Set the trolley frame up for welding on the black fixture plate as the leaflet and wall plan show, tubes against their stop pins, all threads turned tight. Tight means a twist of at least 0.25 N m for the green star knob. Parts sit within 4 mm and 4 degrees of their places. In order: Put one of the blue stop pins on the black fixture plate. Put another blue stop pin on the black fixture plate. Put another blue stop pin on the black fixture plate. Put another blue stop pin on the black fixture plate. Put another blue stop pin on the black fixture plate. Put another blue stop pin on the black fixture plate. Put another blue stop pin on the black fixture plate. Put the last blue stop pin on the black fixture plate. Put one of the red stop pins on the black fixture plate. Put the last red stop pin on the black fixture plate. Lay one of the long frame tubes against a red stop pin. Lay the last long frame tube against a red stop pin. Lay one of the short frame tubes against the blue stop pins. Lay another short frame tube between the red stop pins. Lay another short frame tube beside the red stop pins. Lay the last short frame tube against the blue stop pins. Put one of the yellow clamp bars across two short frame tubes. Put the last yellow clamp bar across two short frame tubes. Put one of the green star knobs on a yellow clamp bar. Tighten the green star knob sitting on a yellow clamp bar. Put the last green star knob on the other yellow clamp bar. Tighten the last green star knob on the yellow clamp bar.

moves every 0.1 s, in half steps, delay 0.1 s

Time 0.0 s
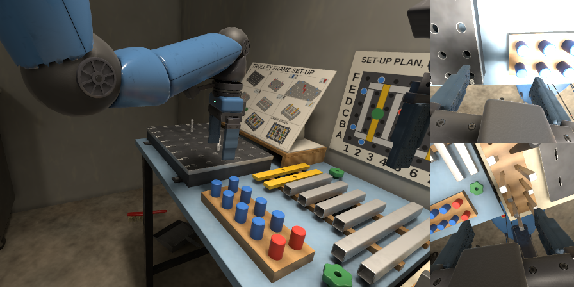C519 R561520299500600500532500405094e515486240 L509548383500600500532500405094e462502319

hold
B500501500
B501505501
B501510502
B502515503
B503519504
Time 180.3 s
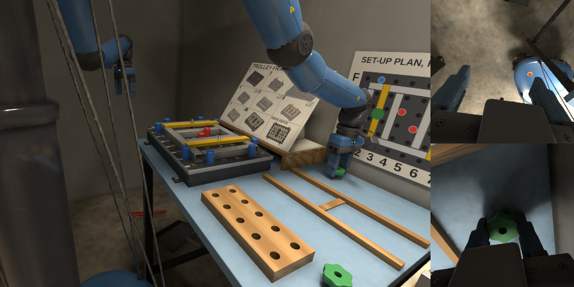C519 R606574420500600500591500541043e540485387 L399548530500600500582500442094e398502452

R478424494500492500500
R453424487501484502500
R430432482500478503500
R410444479498470501500
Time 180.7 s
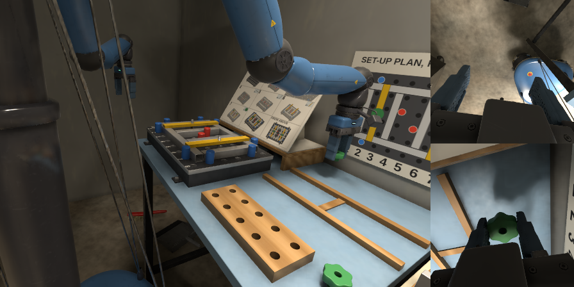C519 R597556417500600500586500551043e526496380 L399548530500600500582500442094e399502452

R392456477498464501500
R380472481498460501500
R376482489500458503500
R373488496500458503500
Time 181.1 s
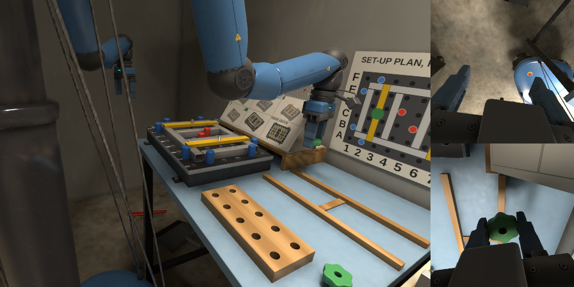C519 R575549413501600500571500571043e510503374 L399548530500600500582500442094e399502452

R372494504500458500500
R375500514500458500500
R376502523500458503500
R378502536500458503500
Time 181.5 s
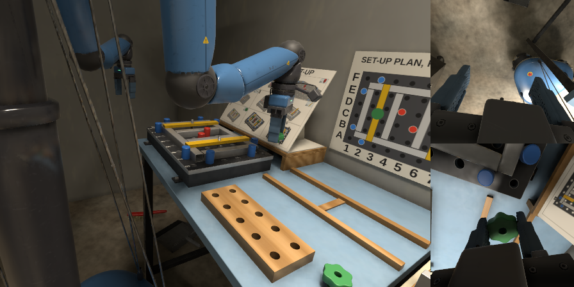C519 R547548415501600499545500589043e491507364 L399548530500600500582500442094e399502452

R381502547500458503500
R387502555501458502500
R391502564501458502500
R396502575501458502500
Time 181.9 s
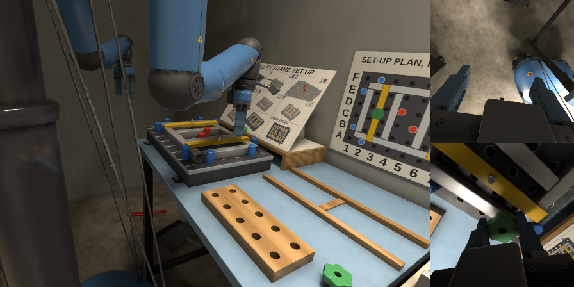C519 R522548426501600499514500599043e485507357 L399548530500600500582500442094e399502452

R402502583500458503500
R408502591500458503500
R414502597501458502500
R421500602501460502500
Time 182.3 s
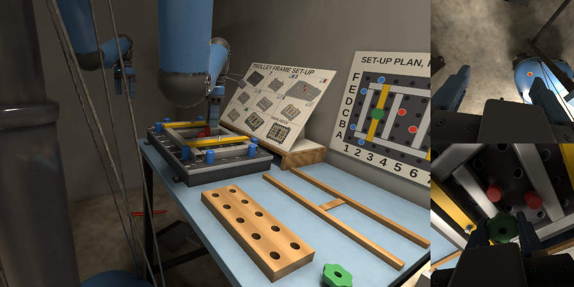C519 R499549447501600499479501598043e488507370 L399548530500600500582500442094e399502452

R425500604501458502500
R438502592501464502500
R456508572501474502500
R475508543501484502500
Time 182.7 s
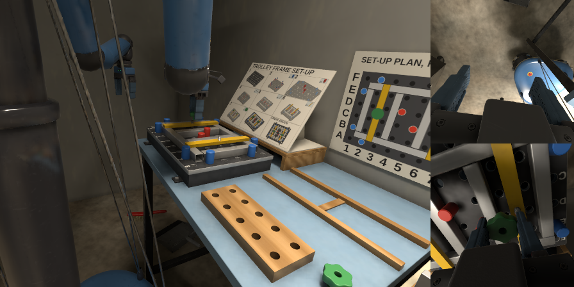C519 R485550467501600499454501589043e486503388 L399548530500600500582500442094e399502452

hold
R498498501
R500498500
hold
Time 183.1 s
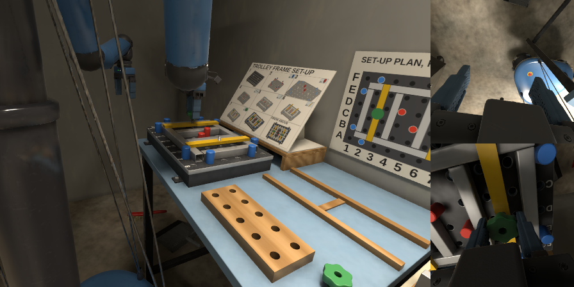C519 R484550469500600500452500588043e486502390 L399548530500600500582500442094e398502452

R498502501
R497504500
R496506498
R499508498
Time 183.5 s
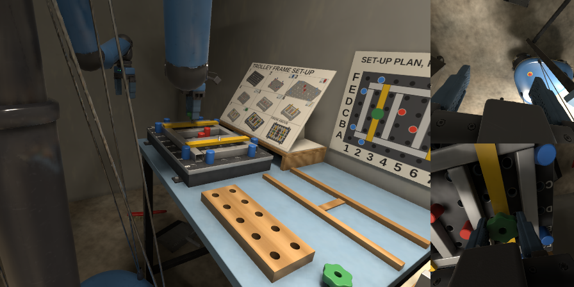C519 R484551469500600500452500588043e486502390 L399548530500600500582500442094e399502452

R500510497
R499512498500498500500
R500510500
hold
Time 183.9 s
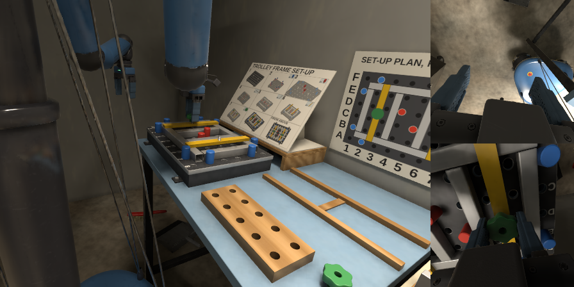C519 R484553468500600500451500587043e486502389 L399548530500600500582500442094e399502452

hold
R499504498500510500500
R499504498500526500500
R499504498500562500500
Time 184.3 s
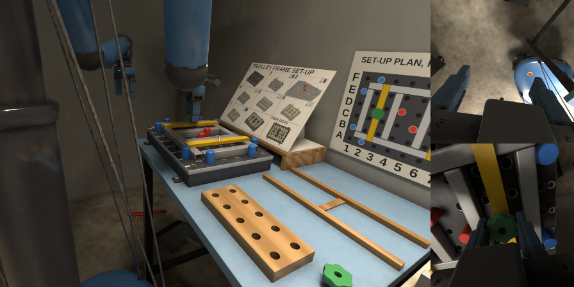C519 R484553468500600500456500590043e486502389 L399548530500600500582500442094e399502452

R499504498500598500500
R499504498500614500500
R499504498502616499500
R499504498502618499500
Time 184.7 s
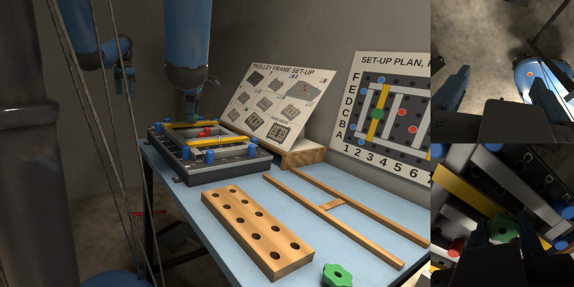C519 R484553469500600500527500596043e486502390 L399548530500600500582500442094e398502452

R499504498500618500500
R499504498500616500500
R498504497502616499500
R498504497502618499500
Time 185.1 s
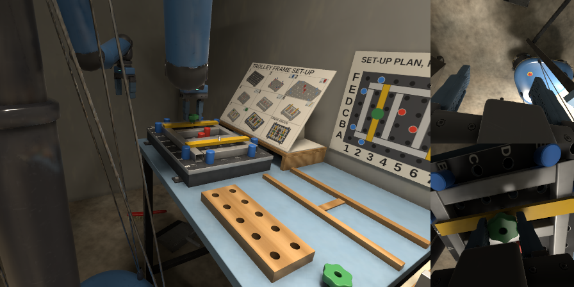C519 R484553469500600500596500529043e486502390 L399548530500600500582500442094e399502452

R498504497500618500500
R498504497500618500500
R498504497500616500500
R498504497500616500500
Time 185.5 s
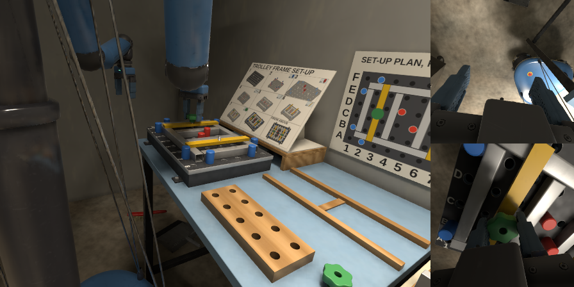C519 R484553469500600500588500453043e486502390 L399548530500600500582500442094e399502452

R495504496500618500500
R496504498502618499500
R496504498500616500500
R496504498500616500500
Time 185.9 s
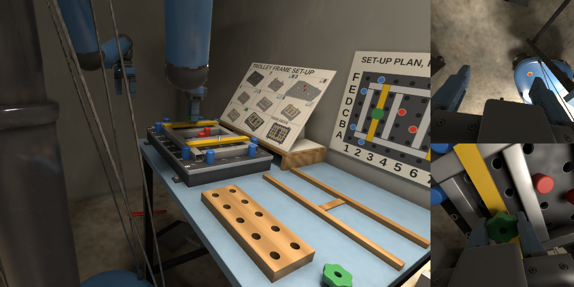C519 R485553469501600500519500402043e486502389 L399548530500600500582500442094e399502452

R494504499500618500500
R494504499501618502500
R496504501503616500500
R496504501502616499500
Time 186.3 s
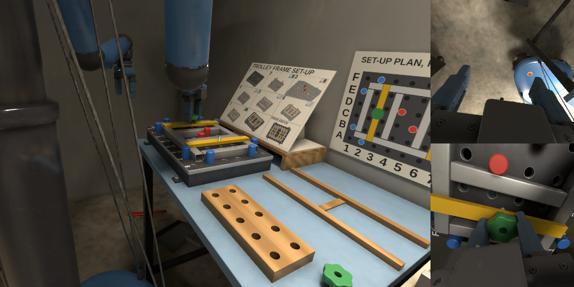C519 R484553468500600499427500431043e486502389 L399548530500600500582500442094e399502452

R496504501502608499500
R497502502502568499500
hold
R497502502502504499500
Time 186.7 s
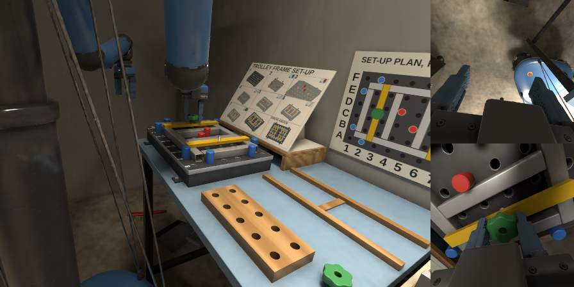C519 R484553468500600499403500476043e486502389 L399548530500600500582500442094e399502452

hold
R498500501500500500500
hold
hold
hold
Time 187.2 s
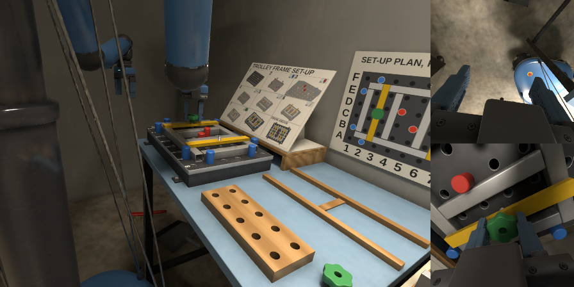C519 R484553468500600499403500477043e486502389 L399548530500600500582500442094e398502452

R500500500
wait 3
R500500500500498500510
R498502501502490499509
R498502501502476499500
R497502502500440500500
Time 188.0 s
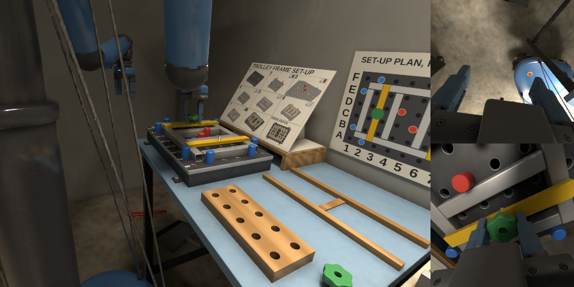C519 R484553468500600500404500474043e486502389 L399548530500600500582500442094e398502452

R498502501500402500500
R500500500500388500500
R500500500500386500500
R500500500500384500500
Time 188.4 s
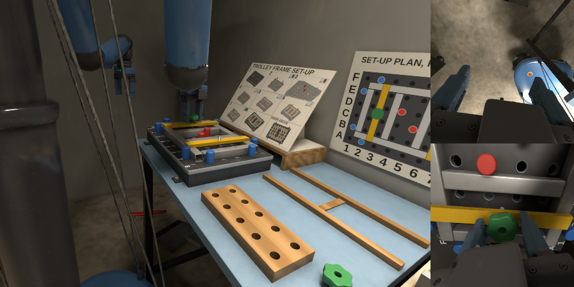C519 R484554469500600500448500415052e486502389 L399548530500600500582500442094e398502452

R500500500500384500500
R500500500500384500500
R500498500499384498500
R499498498499384498500
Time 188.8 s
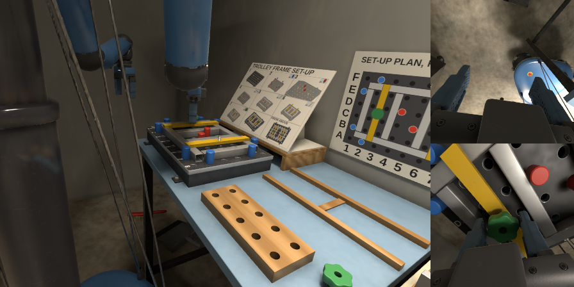C519 R484554469500600500523500403052e486502389 L399548530500600500582500442094e398502452

R500500500500386500500
R502500499500386500500
R502500499498386501500
R500500500498384501500
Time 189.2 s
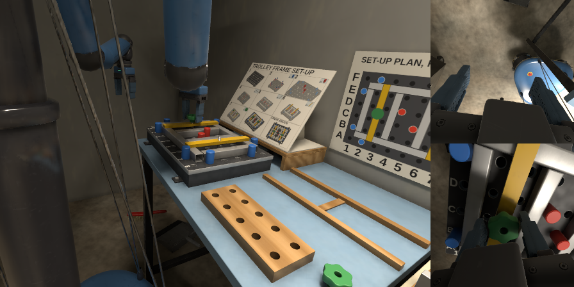C519 R484553469500600500590500456052e486503389 L399548530500600500582500442094e398502452

R500500500500384500500
R500500500500384500500
R499500498499386498500
R499498498500386500500
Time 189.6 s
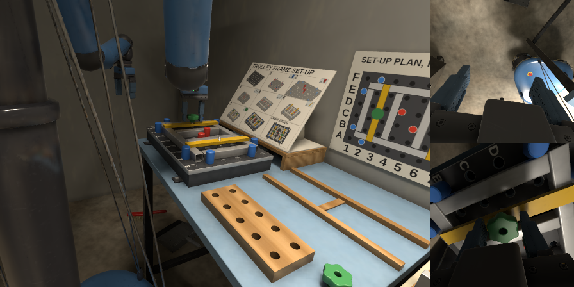C519 R484554469500600500591500542052e486502389 L399548530500600500582500442094e398502452

R500498500500384500500
R500500500500384500500
R500500500500386500500
R500500500500386500500
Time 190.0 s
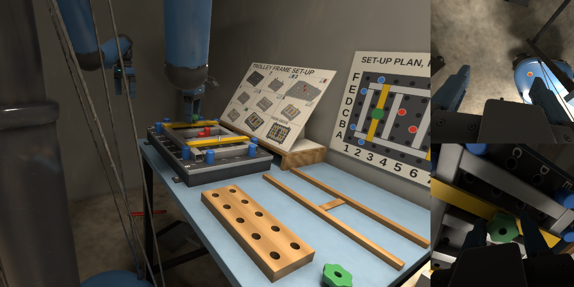C519 R484554469500600500524500597052e486502389 L399548530500600500582500442094e398502452

R500500500500384500500
R500500500500384500500
R500498500500384500500
R500498500500386500500
